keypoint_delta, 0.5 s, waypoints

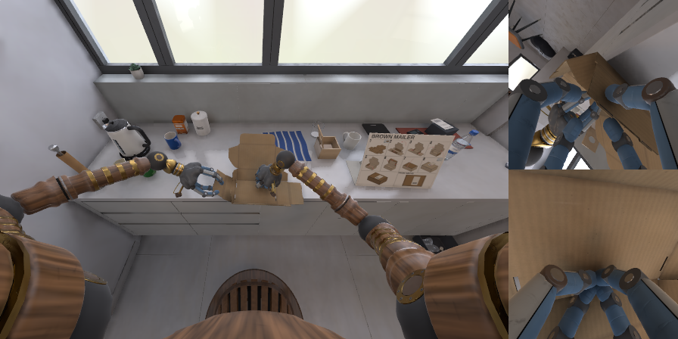R 37 808 530, -35 92 15, -67 -36 64, 0, tips 0 -5 175, 9 4 178, 0 13 181, -9 4 177. L -185 711 461, 79 62 -3, -62 79 2, 49, tips 0 35 179, 34 0 179, 0 -34 179, -34 0 179. Base. Head 0 52. Camera 827, 0 78 62, 100 0 0

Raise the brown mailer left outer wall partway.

R495515499502501497502501497t500518487i464496472m500460469r533496475 L557470515516486496504488502t500498499i500500500m500500500r500501499 B500500500
